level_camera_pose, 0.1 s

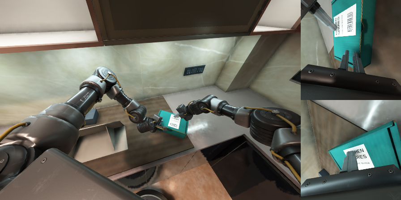R 195 606 492, -44 83 35, 66 56 -51, 0. L 75 606 433, 48 67 57, -43 75 -51, 13. Base. Head 22 42. Camera 705, 0 67 74, 100 0 0
R549652373456583535566556449000 L519651358548567557457575449013 B500500500 E500500

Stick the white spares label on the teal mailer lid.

R547653367456583534566556449000 L519652359548567557457574449014
